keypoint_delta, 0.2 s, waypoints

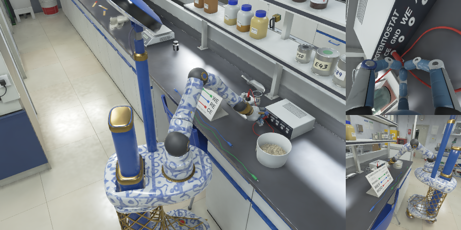R 474 1156 1382, 64 69 34, -59 72 -35, 7, tips 0 -13 132, 10 5 132, -9 5 132. Base. Camera 2022, -3 62 78, 100 5 0

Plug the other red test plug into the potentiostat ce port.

R500499500507490505491511495t500494500i506504500m494504500 B500500500
